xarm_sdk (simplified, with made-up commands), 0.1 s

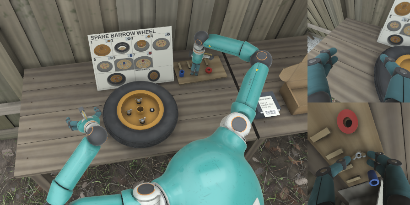R 510 -435 38, 0 0 -100, -63 77 0, 39, tips 0 -28 146, 12 28 147, -12 27 147. L 543 229 199, 81 -11 -58, -14 -99 -1, 105, tips 0 62 145, 12 -60 147, -12 -60 147. Base. Camera -115 394 1246, 42 -36 -84, -64 -77 1
right.set_servo_cartesian([510.5, -434.7, 38.1, -179.8, 0.1, -140.7])
right.set_gripper_position(261)
right.move_thumb(0.0, -28.3, 145.9)
right.move_index(11.5, 27.9, 147.2)
right.move_middle(-11.5, 27.1, 146.8)
left.set_servo_cartesian([543.4, 229.0, 199.2, -179.2, -54.5, -8.9])
left.set_gripper_position(705)
left.move_thumb(0.0, 61.6, 145.5)
left.move_index(11.5, -60.0, 146.8)
left.move_middle(-11.5, -60.1, 146.6)
base.move(0.0, 0.0, 0.0)

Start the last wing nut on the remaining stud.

right.set_servo_cartesian([510.6, -434.7, 38.3, -179.8, 0.2, -140.7])
right.set_gripper_position(300)
right.move_thumb(0.0, -31.5, 145.8)
right.move_index(11.5, 30.4, 147.4)
right.move_middle(-11.5, 29.8, 146.8)
left.set_servo_cartesian([543.3, 228.8, 199.3, -179.2, -54.5, -8.9])
left.move_thumb(0.0, 61.8, 145.0)
left.move_index(11.5, -60.6, 146.7)
left.move_middle(-11.5, -59.9, 146.7)
base.move(-0.1, 0.1, 0.0)
